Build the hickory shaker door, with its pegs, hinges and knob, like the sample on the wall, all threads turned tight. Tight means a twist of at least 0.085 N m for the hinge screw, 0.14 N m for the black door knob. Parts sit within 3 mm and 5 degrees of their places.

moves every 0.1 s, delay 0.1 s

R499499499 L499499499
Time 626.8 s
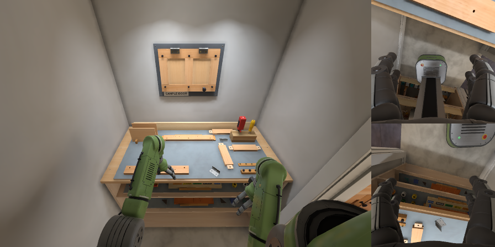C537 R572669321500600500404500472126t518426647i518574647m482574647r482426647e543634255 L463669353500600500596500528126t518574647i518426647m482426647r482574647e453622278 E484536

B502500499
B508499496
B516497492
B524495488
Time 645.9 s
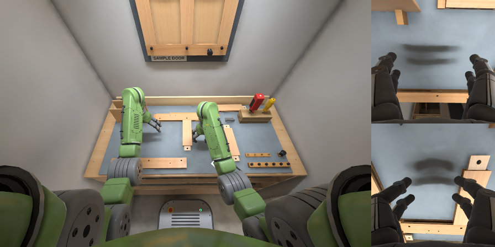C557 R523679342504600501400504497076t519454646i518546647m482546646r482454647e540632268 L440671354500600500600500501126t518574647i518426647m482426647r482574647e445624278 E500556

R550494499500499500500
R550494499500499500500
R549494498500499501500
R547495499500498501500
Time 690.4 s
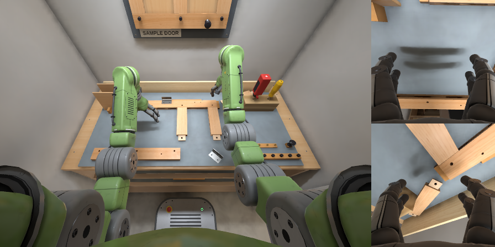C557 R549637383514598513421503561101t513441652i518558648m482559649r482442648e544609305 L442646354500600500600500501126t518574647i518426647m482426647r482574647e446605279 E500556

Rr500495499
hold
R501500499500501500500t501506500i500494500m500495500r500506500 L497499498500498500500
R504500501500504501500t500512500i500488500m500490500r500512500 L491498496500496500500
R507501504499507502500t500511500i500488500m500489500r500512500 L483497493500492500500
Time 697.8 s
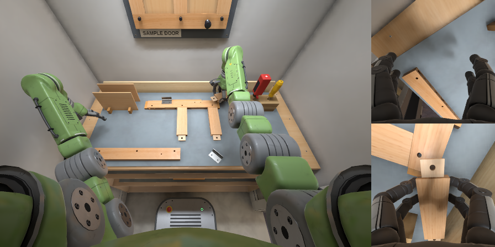C557 R549650397499600500464500593049t518468646i518533646m482533646r482468646e547595319 L381639334500600500553500585126t518574647i518426647m482426647r482574647e424601274 E500556

R453493485500495500500
R459491472500490500500
R464490463500485500500
R467489459500483500500
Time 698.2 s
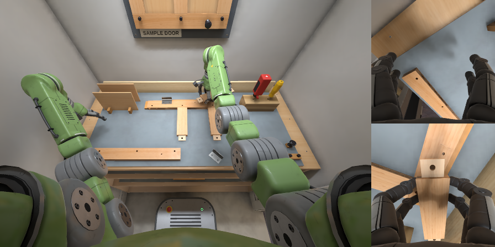C557 R527648392500600500459500591049t518468646i518533646m482533646r482468646e536601315 L382640334500600500553500585126t518574647i518426647m482426647r482574647e424601274 E500556

R466491459500482500500
R464494461499482500500
R461496463499482500500
R460498464499482500500
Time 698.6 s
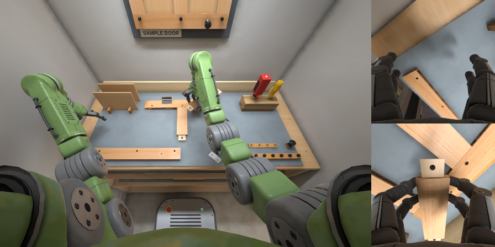C557 R509644374500600501435499576049t518468646i518533646m482533646r482468646e529610304 L382639334500600500553500585126t518574647i518426647m482426647r482574647e424601274 E500556

R460499465499482500500
R460499466499482500500
R459499466499482500500
R459499466500483500500
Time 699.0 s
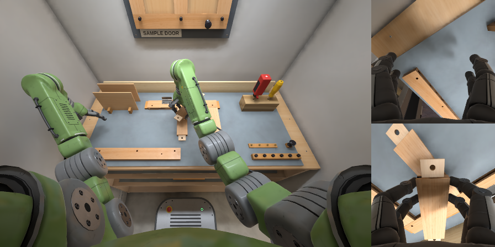C557 R491644359500600500417500556049t518468646i518533646m482533646r482468646e522609294 L382639334500600500553500585126t518574647i518426647m482426647r482574647e424601274 E500556

R459499466500483500500
R460499466500482500500
R459503468500482501500
R457508471499483501500
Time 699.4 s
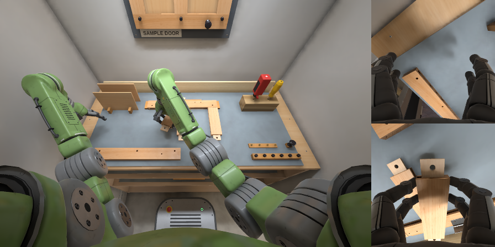C557 R473644345500600500405500532049t518468646i518533646m482533646r482468646e515609286 L382639334500600500553500585126t518574647i518426647m482426647r482574647e424601274 E500556

R457513476500483500500
R459517480500485500500
R467516485500488501500
R476511489501491501500
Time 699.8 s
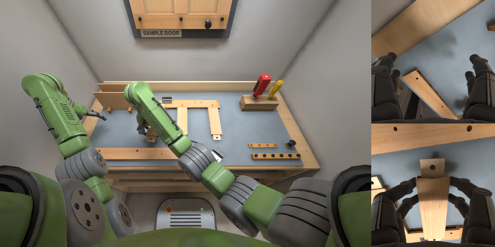C557 R454650334501600499400501508049t518468646i518533646m482533646r482468646e506612283 L382640334500600500553500585126t518574647i518426647m482426647r482574647e425601274 E500556

R488505494501495501500
hold
hold
hold
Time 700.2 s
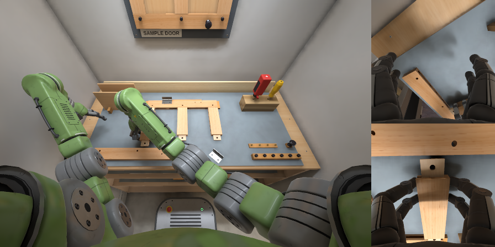C557 R447653331500600499400500499049t518468646i518533646m482533646r482468646e502613282 L382640334500600500553500585126t518574647i518426647m482426647r482574647e425601274 E500556

hold
hold
R502499500
R502499501
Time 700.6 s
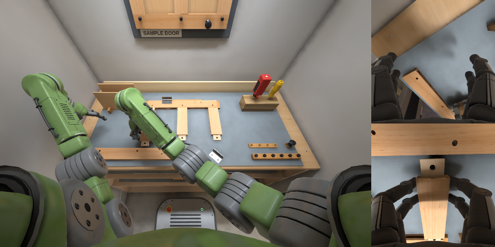C557 R447653331500600499400500499049t518468646i518533646m482533646r482468646e502613282 L382640334500600500553500585126t518574647i518426647m482426647r482574647e425601274 E500556

hold
R501499499
hold
hold
R501506499
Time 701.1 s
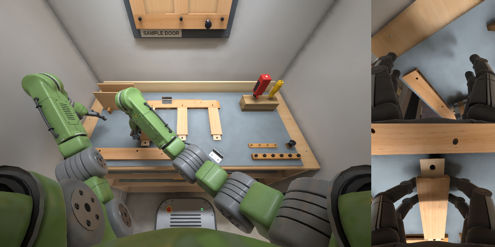C557 R447653332500600499400500499049t518468646i518533646m482533646r482468646e502613282 L382639334500600500553500585126t518574647i518426647m482426647r482574647e425601274 E500556

R502512500501500500500
R502510503
R501504507501500501500
R501500510
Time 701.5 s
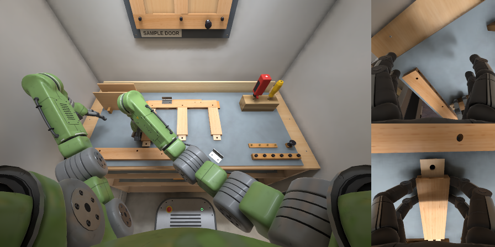C557 R448657333500600499400500499049t518468646i518533646m482533646r482468646e503615282 L382639334500600500553500585126t518574647i518426647m482426647r482574647e425601274 E500556

R501499511
R501499512
R501499513
R502499511
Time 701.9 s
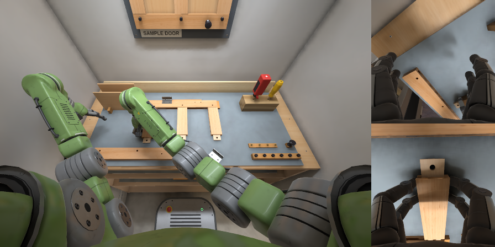C557 R447658338499600500400499499049t518468646i518533646m482533646r482468646e502614286 L382639334500600500553500585126t518574647i518426647m482426647r482574647e425601275 E500556

R502499507
R501499503
hold
hold
